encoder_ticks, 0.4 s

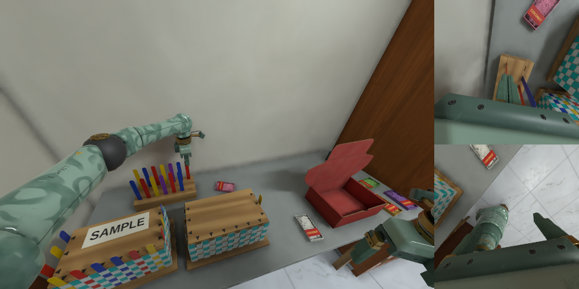R joints 116 68 -109 131 -117 102 -150, 357 -282 1038, 0 0 -100, 0 -100 0, 110. L joints 89 31 -91 47 119 -99 -12, 621 329 945, 0 0 -100, -85 -53 0, 0. Torso joints 353. Base. Camera 146 27 1409, 80 25 -55, 30 -95 0
3363,2823,808,3542,718,3211,341,110,3056,2403,1015,2581,3397,925,1911,0,353,0,0,2048

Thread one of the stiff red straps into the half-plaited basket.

3363,2823,808,3542,718,3210,341,110,3106,2419,1022,2613,3439,851,1976,0,353,0,0,2048
